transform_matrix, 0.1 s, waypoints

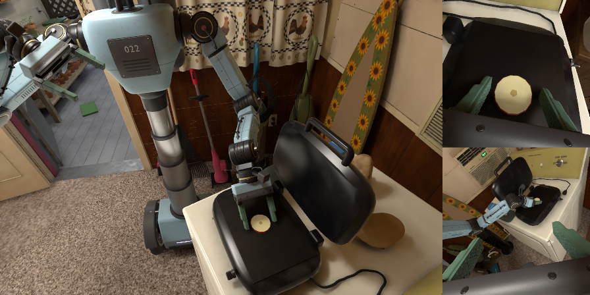R 327 -76 465, 23 82 -52, 88 -41 -25, 110. L 549 326 72, 70 11 -71, 16 -99 1, 76. Camera 928 214 702, -76 4 -65, 11 99 -7
right matrix: 0.417 0.878 0.235 0.327 0.402 -0.410 0.819 -0.076 0.815 -0.247 -0.524 0.465; gripper: 0.110
left matrix: 0.699 0.159 0.697 0.549 0.118 -0.987 0.106 0.326 0.705 0.008 -0.709 0.072; gripper: 0.076

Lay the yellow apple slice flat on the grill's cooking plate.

right matrix: 0.418 0.878 0.234 0.327 0.402 -0.410 0.819 -0.075 0.815 -0.248 -0.524 0.465
left matrix: 0.702 0.161 0.694 0.549 0.121 -0.987 0.107 0.329 0.702 0.009 -0.712 0.071
